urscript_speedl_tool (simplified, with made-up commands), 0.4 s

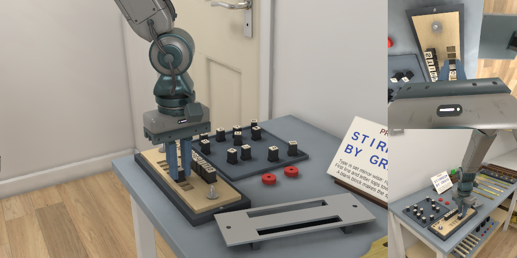R -45 394 729, -1 100 0, -89 -1 -45, 14. Base. Camera 440, -2 39 92, 100 5 0

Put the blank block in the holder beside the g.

speedl(in_tool([0.001, 0.000, 0.001, 0.00, 0.00, 0.00]), a=5)
rq_move(187)
set_base([0.000, 0.000, 0.000])
